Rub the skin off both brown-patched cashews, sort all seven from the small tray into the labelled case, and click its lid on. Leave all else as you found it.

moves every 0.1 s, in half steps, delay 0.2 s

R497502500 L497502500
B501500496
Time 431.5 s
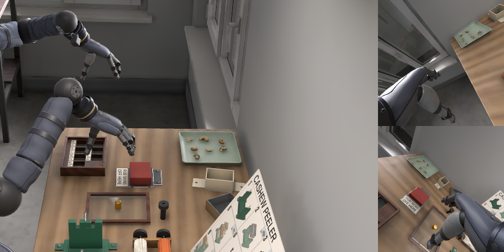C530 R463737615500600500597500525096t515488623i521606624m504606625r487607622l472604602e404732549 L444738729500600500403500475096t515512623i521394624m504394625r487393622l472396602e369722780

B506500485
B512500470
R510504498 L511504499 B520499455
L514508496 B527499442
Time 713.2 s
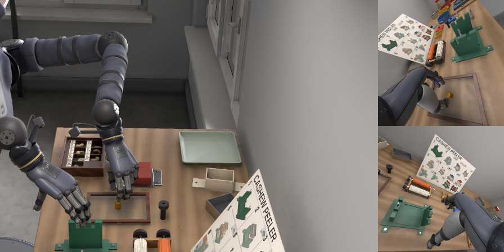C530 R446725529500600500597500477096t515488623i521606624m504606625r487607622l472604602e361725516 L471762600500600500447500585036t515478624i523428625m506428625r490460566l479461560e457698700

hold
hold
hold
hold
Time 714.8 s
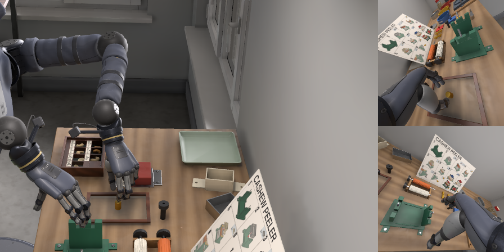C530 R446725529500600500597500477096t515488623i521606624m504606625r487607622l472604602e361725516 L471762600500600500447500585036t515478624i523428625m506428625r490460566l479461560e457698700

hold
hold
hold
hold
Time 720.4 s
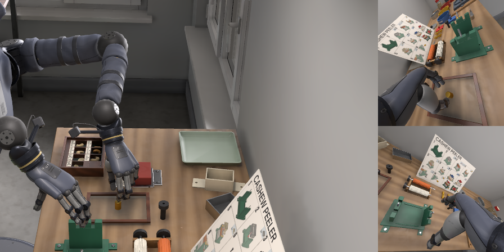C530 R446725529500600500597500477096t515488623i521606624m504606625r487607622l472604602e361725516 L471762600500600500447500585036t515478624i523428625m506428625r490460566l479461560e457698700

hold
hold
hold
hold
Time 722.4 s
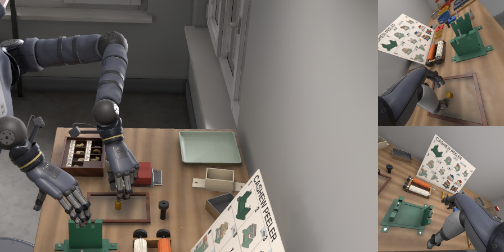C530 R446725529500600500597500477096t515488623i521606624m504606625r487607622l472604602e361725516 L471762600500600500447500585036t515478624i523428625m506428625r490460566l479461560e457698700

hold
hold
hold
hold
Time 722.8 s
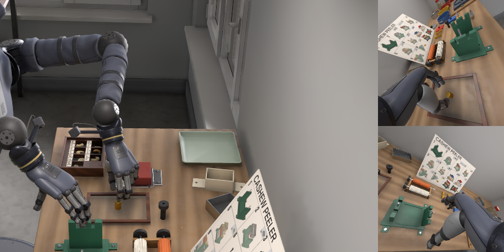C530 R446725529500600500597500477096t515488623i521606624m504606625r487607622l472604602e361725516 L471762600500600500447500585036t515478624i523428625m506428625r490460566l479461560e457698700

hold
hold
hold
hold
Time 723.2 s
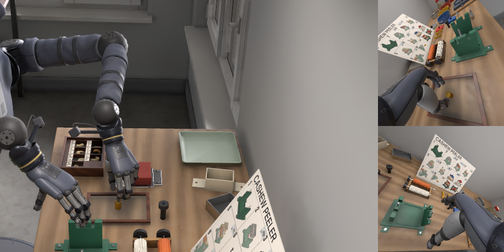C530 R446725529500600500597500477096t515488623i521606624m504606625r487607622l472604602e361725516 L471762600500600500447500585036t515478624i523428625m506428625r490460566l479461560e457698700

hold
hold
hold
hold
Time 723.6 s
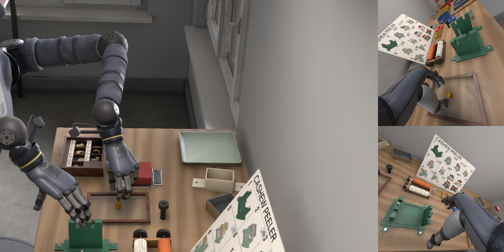C530 R446725529500600500597500477096t515488623i521606624m504606625r487607622l472604602e361725516 L471762600500600500447500585036t515478624i523428625m506428625r490460566l479461560e457698700

hold
hold
hold
hold
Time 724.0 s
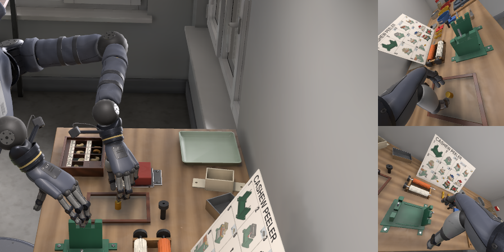C530 R446725529500600500597500477096t515488623i521606624m504606625r487607622l472604602e361725516 L471762600500600500447500585036t515478624i523428625m506428625r490460566l479461560e457698700

hold
hold
hold
hold
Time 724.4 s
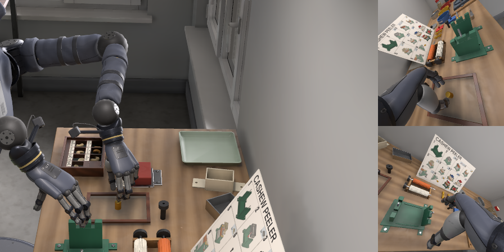C530 R446725529500600500597500477096t515488623i521606624m504606625r487607622l472604602e361725516 L471762600500600500447500585036t515478624i523428625m506428625r490460566l479461560e457698700

hold
hold
hold
hold
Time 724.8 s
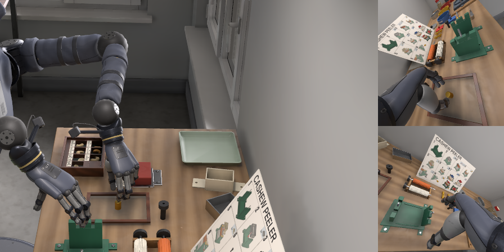C530 R446725529500600500597500477096t515488623i521606624m504606625r487607622l472604602e361725516 L471762600500600500447500585036t515478624i523428625m506428625r490460566l479461560e457698700

hold
hold
hold
hold
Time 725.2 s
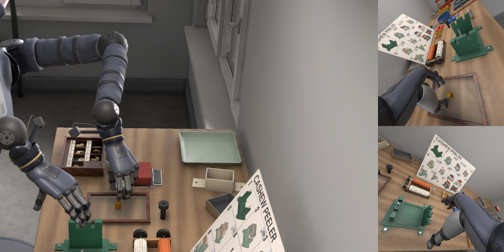C530 R446725529500600500597500477096t515488623i521606624m504606625r487607622l472604602e361725516 L471762600500600500447500585036t515478624i523428625m506428625r490460566l479461560e457698700

hold
hold
hold
hold
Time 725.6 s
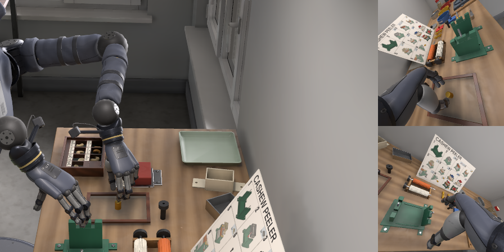C530 R446725529500600500597500477096t515488623i521606624m504606625r487607622l472604602e361725516 L471762600500600500447500585036t515478624i523428625m506428625r490460566l479461560e457698700

hold
hold
hold
hold
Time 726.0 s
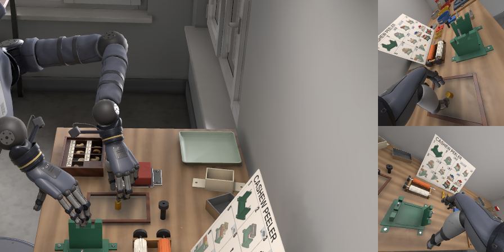C530 R446725529500600500597500477096t515488623i521606624m504606625r487607622l472604602e361725516 L471762600500600500447500585036t515478624i523428625m506428625r490460566l479461560e457698700

hold
hold
hold
hold
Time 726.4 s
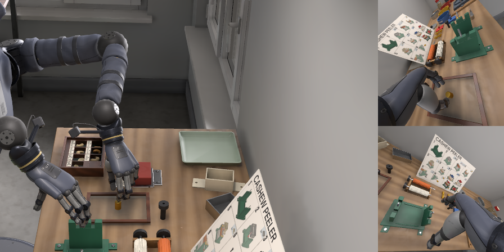C530 R446725529500600500597500477096t515488623i521606624m504606625r487607622l472604602e361725516 L471762600500600500447500585036t515478624i523428625m506428625r490460566l479461560e457698700

hold
hold
hold
hold
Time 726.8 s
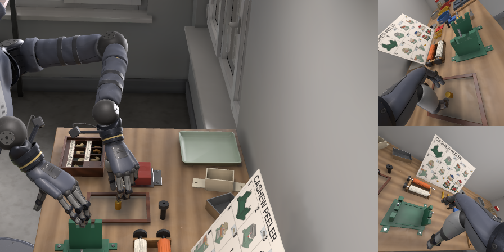C530 R446725529500600500597500477096t515488623i521606624m504606625r487607622l472604602e361725516 L471762600500600500447500585036t515478624i523428625m506428625r490460566l479461560e457698700

hold
hold
hold
hold
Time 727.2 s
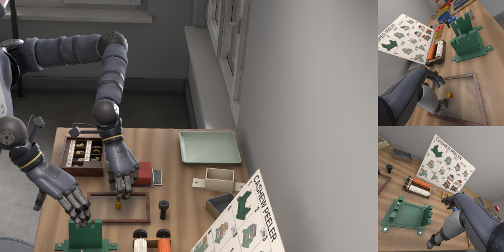C530 R446725529500600500597500477096t515488623i521606624m504606625r487607622l472604602e361725516 L471762600500600500447500585036t515478624i523428625m506428625r490460566l479461560e457698700

hold
hold
hold
hold
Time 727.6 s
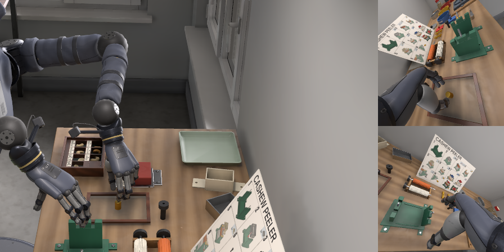C530 R446725529500600500597500477096t515488623i521606624m504606625r487607622l472604602e361725516 L471762600500600500447500585036t515478624i523428625m506428625r490460566l479461560e457698700

hold
hold
hold
hold
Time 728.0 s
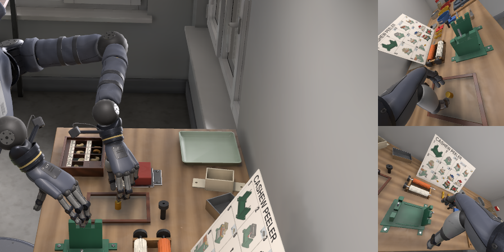C530 R446725529500600500597500477096t515488623i521606624m504606625r487607622l472604602e361725516 L471762600500600500447500585036t515478624i523428625m506428625r490460566l479461560e457698700

hold
hold
hold
hold
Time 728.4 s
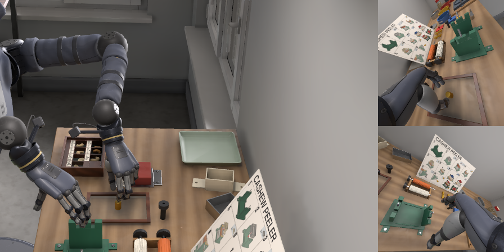C530 R446725529500600500597500477096t515488623i521606624m504606625r487607622l472604602e361725516 L471762600500600500447500585036t515478624i523428625m506428625r490460566l479461560e457698700

hold
hold
hold
hold
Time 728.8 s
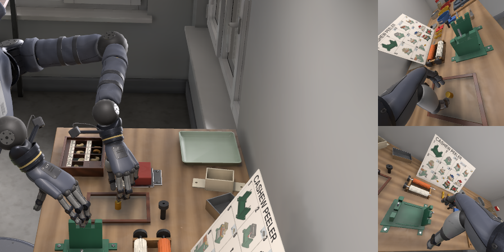C530 R446725529500600500597500477096t515488623i521606624m504606625r487607622l472604602e361725516 L471762600500600500447500585036t515478624i523428625m506428625r490460566l479461560e457698700

hold
hold
hold
hold
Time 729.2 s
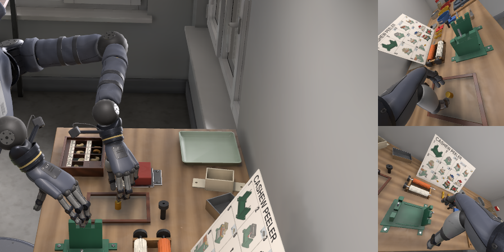C530 R446725529500600500597500477096t515488623i521606624m504606625r487607622l472604602e361725516 L471762600500600500447500585036t515478624i523428625m506428625r490460566l479461560e457698700

hold
hold
hold
hold
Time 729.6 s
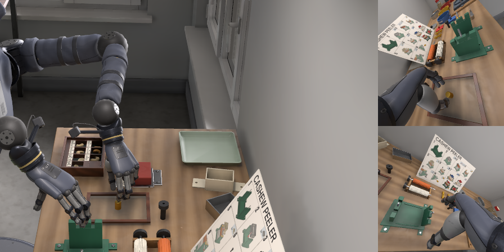C530 R446725529500600500597500477096t515488623i521606624m504606625r487607622l472604602e361725516 L471762600500600500447500585036t515478624i523428625m506428625r490460566l479461560e457698700

L499518502
L499536502
L499540502e502514494
L500532500
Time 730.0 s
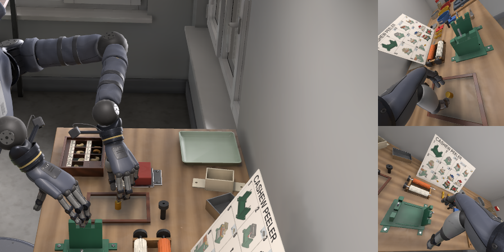C530 R446725529500600500597500477096t515488623i521606624m504606625r487607622l472604602e361725516 L471763600500600500447500585036t515478624i523428625m506428625r490460566l479461560e457698700

L500526500
L499524502
L499514502
hold
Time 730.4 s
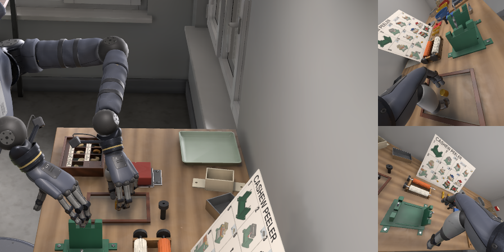C530 R446725529500600500597500477096t515488623i521606624m504606625r487607622l472604602e361725516 L471771600500600500447500585036t515478624i523428625m506428625r490460566l479461560e458702699

hold
hold
hold
Lt500497500i500503500m500503500
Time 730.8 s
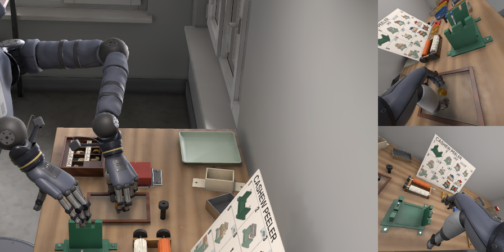C530 R446725529500600500597500477096t515488623i521606624m504606625r487607622l472604602e361725516 L471773600500600500447500585036t515478624i523428625m506428625r490460566l479461560e458703699

Lt500495500i500504500m500504500
Li500504500m500504500
Lt500496500i500504500m500504500
L500500500i500504500m500504500
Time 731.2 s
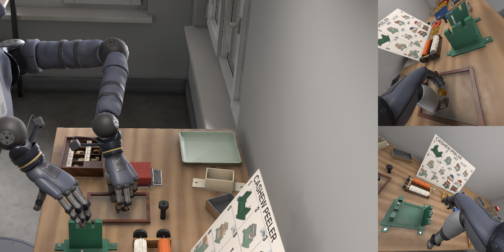C530 R446725529500600500597500477096t515488623i521606624m504606625r487607622l472604602e361725516 L471773600500600500447500585031t515476624i523430625m506430625r490460566l479461560e458703699

Lt500497500i500504500m500504500
Lt500497500i500504500m500504500
Lt500497500i500504500m500504500
Lt499497500i500505500m500504500
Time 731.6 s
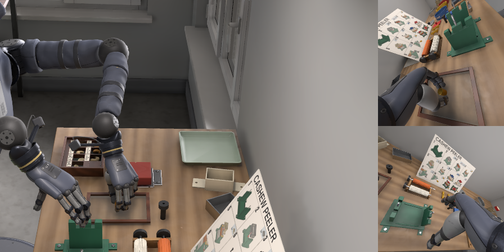C530 R446725529500600500597500477096t515488623i521606624m504606625r487607622l472604602e361725516 L471773600500600500447500585022t515472624i523435625m506435625r490460566l479461560e458703699

Lt499497500i500505500m500504500
Lt500497500i500505500m500499500
Lt500501500i500505500m500499500
Li500505500
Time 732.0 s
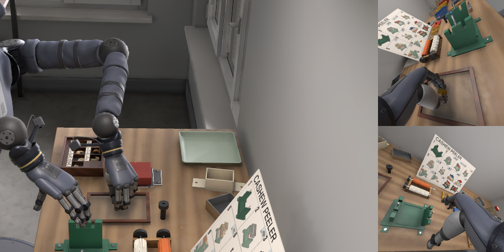C530 R446725529500600500597500477096t515488623i521606624m504606625r487607622l472604602e361725516 L471773600500600500447500585014t515469624i523441625m506439625r490460566l479461560e458703699

Lt500496499i500502499m500503499
Lt501490497i499503498m500505498r500500497l500500498
Lt501489497i499503498m500505498
Lt501489497i499505498m500505498r500500497l501500497
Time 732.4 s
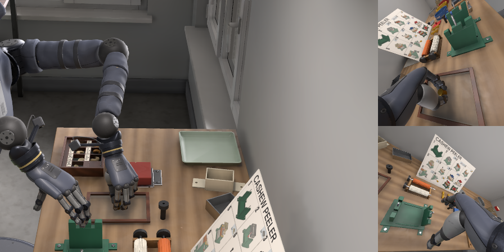C530 R446725529500600500597500477096t515488623i521606624m504606625r487607622l472604602e361725516 L471773600500600500447500585012t515469624i524445626m506439625r490460566l479461560e458703699

Lt501487497i499506498m499506498r500500497
Lt501487496m499507497l501500497
Lt501487496r499500497
Lt501487496i498506498m500508497r499500497l500500498
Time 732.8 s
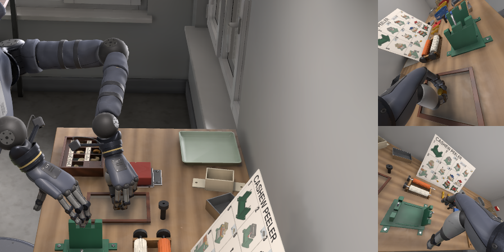C530 R446725529500600500597500477096t515488623i521606624m504606625r487607622l472604602e361725516 L471773600500600500447500585009t515467624i524445625m506440625r491460563l480461557e458703699

Ll500500498
Lr500499497l500500498
hold
hold
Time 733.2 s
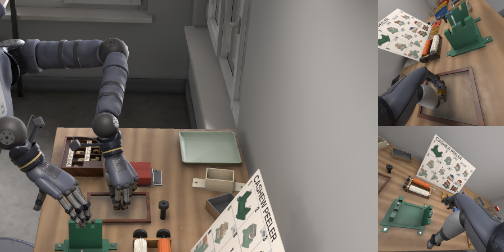C530 R446725529500600500597500477096t515488623i521606624m504606625r487607622l472604602e361725516 L471773600500600500447500585009t515466624i523446625m506440625r490460559l479461554e458703699

Lr500499499l500499499
hold
hold
Lr499499499l500499499
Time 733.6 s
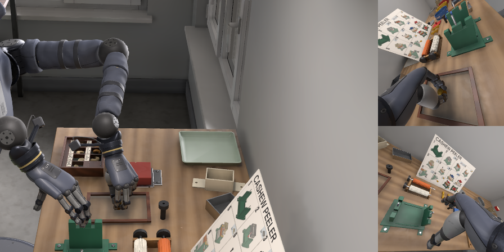C530 R446725529500600500597500477096t515488623i521606624m504606625r487607622l472604602e361725516 L471773600500600500447500585009t515466624i523446625m506440625r490459557l479460552e458703699

hold
hold
hold
hold
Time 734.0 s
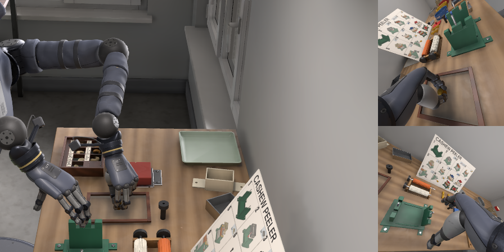C530 R446725529500600500597500477096t515488623i521606624m504606625r487607622l472604602e361725516 L471773600500600500447500585009t515466624i523446625m506440625r490458556l478459551e458703699

hold
hold
hold
L500476500
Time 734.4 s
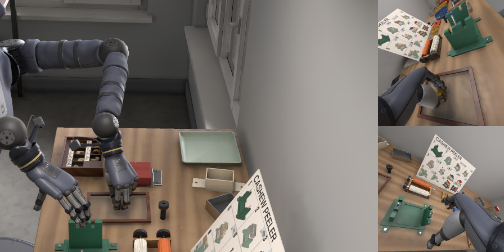C530 R446725529500600500597500477096t515488623i521606624m504606625r487607622l472604602e361725516 L471773600500600500447500585009t515466624i523446625m506440625r490458556l478459551e458703699

L499450502
L493428515500490500500t500485495m500509496r500499500l500499500
L481424534500476500500t500484495e489444528
L469448560500458500500t501482494i499507497m499511495e487444534
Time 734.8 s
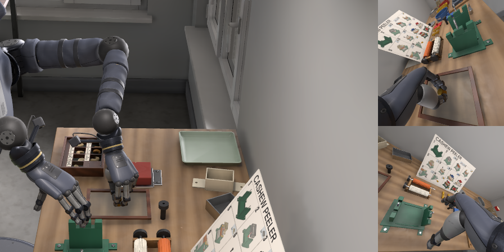C530 R446725529500600500597500477096t515488623i521606624m504606625r487607622l472604602e361725516 L471768600500600500447500585009t515466624i523446625m506440625r490458556l478459551e458700700

L459480578500444500500t502480493i499508497m499512495e488456535
L454498587500436500500e489466528
L456500588502434501500i498507497m499512494e489470519
L454502587502434501500m499513494e490474512
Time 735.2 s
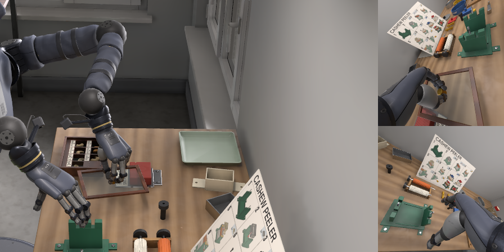C530 R446725529500600500597500477096t515488623i521606624m504606625r487607622l472604602e361725516 L464757612500600500425500567008t514466624i524446625m506440625r490457556l478458551e456690707

L454500587503436500500e490478505
L453500589503436500500e492480501
L453500589502434501500e493482499
L453500589502434501500e494486498
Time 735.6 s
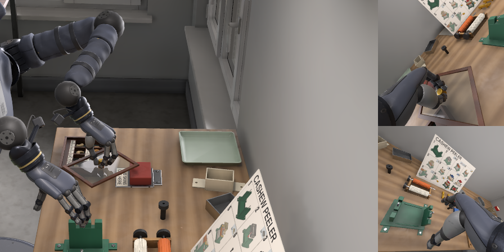C530 R446725529500600500597500477096t515488623i521606624m504606625r487607622l472604602e361725516 L455757630500600499403500525007t514465624i523447624m505440625r490457556l478458551e453684711

L454500587502436501500e496490499
L455502586503438503500e495488503
L459504578503442503500e484470497
L471516552502460501500i499505498e488476490
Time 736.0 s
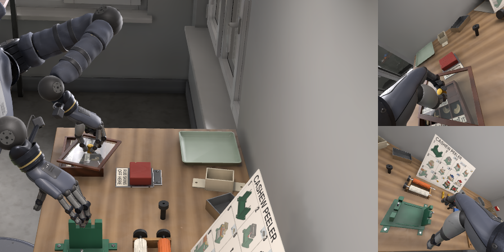C530 R446725529500600500597500477096t515488623i521606624m504606625r487607622l472604602e361725516 L445757649500600499403500477007t514465624i523447624m505440625r490457556l478458551e452681711

L485526524503480500500e500498484
L493522508e506510487
Le504504495
hold
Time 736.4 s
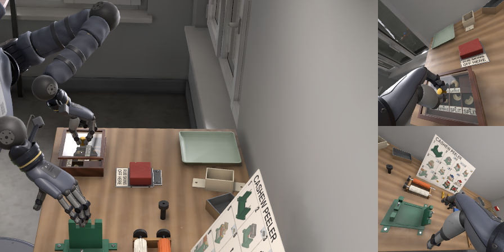C530 R446725529500600500597500477096t515488623i521606624m504606625r487607622l472604602e361725516 L438760660501600499414500450007t515465624i523447625m505440625r490457556l478458551e451678710

hold
hold
hold
hold
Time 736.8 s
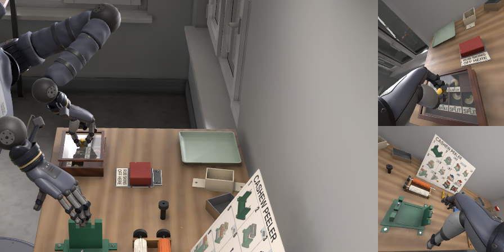C530 R446725529500600500597500477096t515488623i521606624m504606625r487607622l472604602e361725516 L438761661500600500414500449007t515465624i523447625m505440625r490457556l478458551e451679709

hold
hold
hold
hold
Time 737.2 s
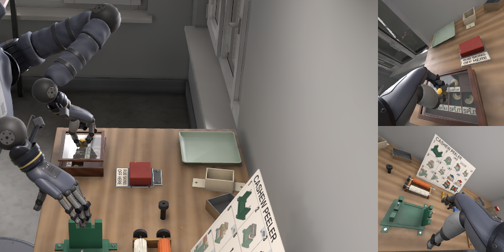C530 R446725529500600500597500477096t515488623i521606624m504606625r487607622l472604602e361725516 L438762661500600500414500449007t515465624i523447625m505440625r490457556l478458551e451679709

hold
hold
Lt500481493m500513493
hold
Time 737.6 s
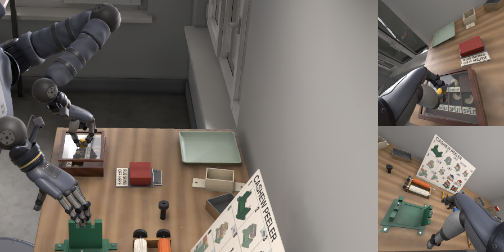C530 R446725529500600500597500477096t515488623i521606624m504606625r487607622l472604602e361725516 L438762661500600500414500449007t515465624i523447625m505440625r490457556l478458551e451679709

hold
hold
hold
hold
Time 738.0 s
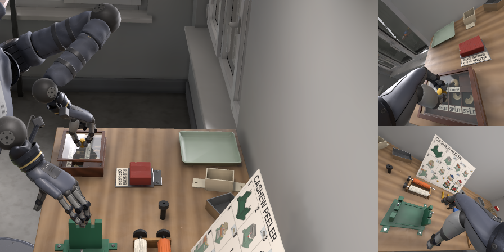C530 R446725529500600500597500477096t515488623i521606624m504606625r487607622l472604602e361725516 L438762661500600500414500449007t514465624i523447625m506439625r490457556l478458551e451679709

hold
hold
hold
hold
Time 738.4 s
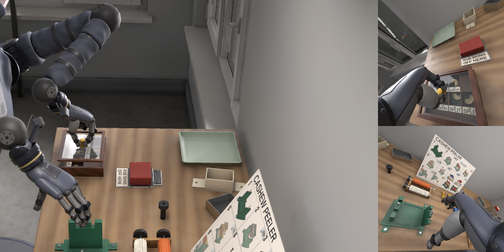C530 R446725529500600500597500477096t515488623i521606624m504606625r487607622l472604602e361725516 L438762661500600500414500449007t514465624i523447625m506439625r490457556l478458551e451679709

hold
hold
hold
Lt501481493i499504499m499514493
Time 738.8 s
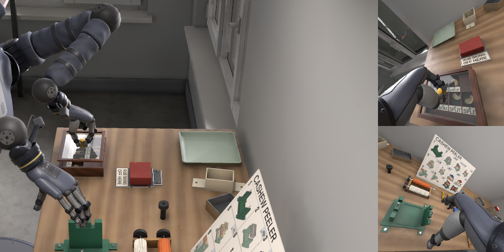C530 R446725529500600500597500477096t515488623i521606624m504606625r487607622l472604602e361725516 L438762661500600500414500449007t514465624i523447625m506439625r490457556l478458551e451679709

hold
hold
hold
hold
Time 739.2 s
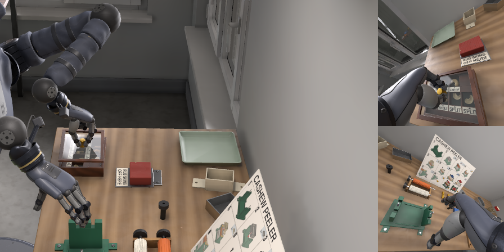C530 R446725529500600500597500477096t515488623i521606624m504606625r487607622l472604602e361725516 L438762661500600500414500449007t514465624i524446625m505440625r490457556l478458551e451679709

hold
hold
hold
hold
